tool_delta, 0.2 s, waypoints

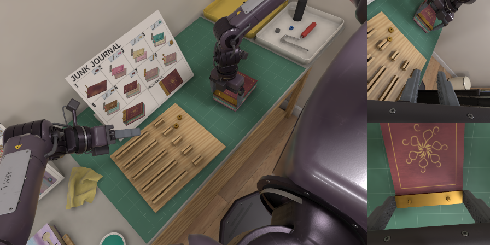R 61 779 577, -1 100 -1, 77 0 -64, 105. L -217 582 330, 73 57 39, 68 -67 -29, 26. Base. Camera 831, -11 85 51, 99 13 0

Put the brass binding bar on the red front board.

R500500501500500500505 L500500500 B500500500
